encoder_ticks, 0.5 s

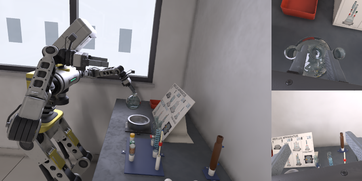R joints 56 68 12 144 -106 85 43, 354 -260 466, 97 24 -7, 24 -97 1, 110. L joints 10 76 1 120 -118 74 34, 461 395 155, 63 4 -78, 6 -100 0, 35. Torso joints 334. Base. Camera 511 -999 579, -2 96 -29, 99 5 9
2689,2821,2186,3684,836,3013,2535,110,2163,2908,2055,3417,700,2889,2433,35,334,0,0,2048

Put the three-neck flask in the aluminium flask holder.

2689,2821,2187,3684,837,3013,2535,110,2195,2889,2015,3402,682,2887,2427,34,334,0,0,2048
